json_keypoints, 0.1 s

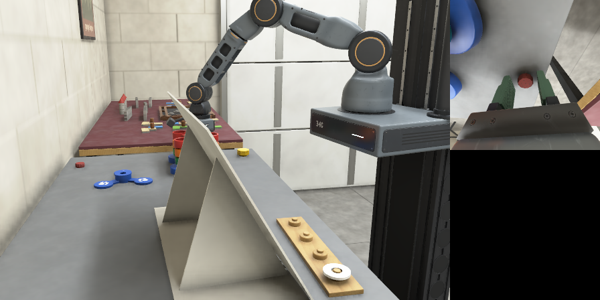R 454 -343 21, 0 0 -100, 13 -99 0, 42. Base. Camera 859 952 360, -34 -90 -25, -93 36 -1
{"arm": {"points": [453.4, -343.5, 140.5, 449.7, -312.3, 20.5, 457.7, -374.2, 20.5]}, "base": [0.0, 0.0, 0.000]}

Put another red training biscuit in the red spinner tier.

{"arm": {"points": [453.6, -343.6, 140.9, 451.1, -320.5, 20.9, 457.0, -366.7, 20.9]}, "base": [-0.2, 0.0, 0.000]}
